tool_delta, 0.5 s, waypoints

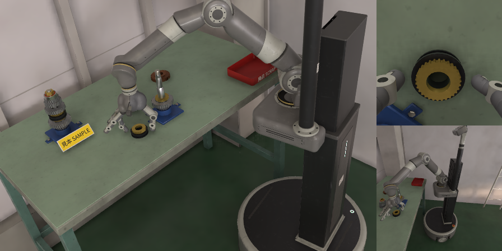R -323 1064 1392, 0 100 0, -100 0 7, 88, tips 0 -58 176, 30 125 157, 0 53 178, -30 124 158. Base. Camera 1094, -7 61 79, 99 11 0

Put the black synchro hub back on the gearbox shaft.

R500500506500500500496t500504500i500500500m500498500r500502498 B500500500
